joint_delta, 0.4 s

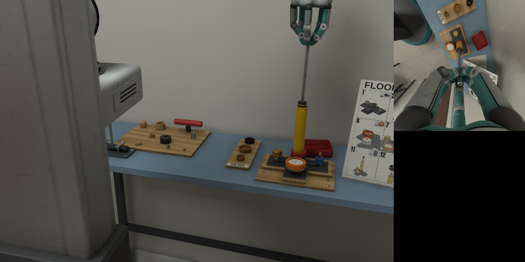R joints 41 43 66 0 71 38, 567 -434 1159, 0 0 -100, 20 -98 0, 5, tips 0 -9 147, 10 -3 147, 7 9 147, -6 9 147, -9 -3 147. Torso joints 810. Base. Camera -592 -443 1356, 89 26 -38, 27 -96 -2

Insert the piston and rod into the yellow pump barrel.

R500506505500489500495t500509495i487505492m492489492r508489492l512503492
